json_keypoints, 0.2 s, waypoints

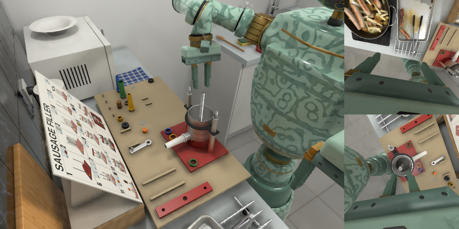R 370 -148 318, 6 26 -96, 97 -24 0, 28. L 476 324 412, 0 0 -100, 0 -100 0, 110. Base. Camera 741 336 730, -35 -65 -67, -88 48 -1
{"right": {"points": [361.9, -178.5, 434.1, 346.5, -141.8, 318.4, 392.8, -153.2, 318.4]}, "left": {"points": [476.5, 324.4, 532.4, 476.5, 259.4, 412.4, 476.4, 389.4, 412.3]}, "base": [0.0, 0.0, 0.000]}

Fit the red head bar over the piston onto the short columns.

{"right": {"points": [372.8, -163.6, 444.2, 357.9, -126.7, 328.3, 404.8, -141.8, 327.9]}, "left": {"points": [476.6, 324.5, 532.4, 476.6, 259.4, 412.4, 476.5, 389.4, 412.4]}, "base": [0.0, 0.1, 0.000]}
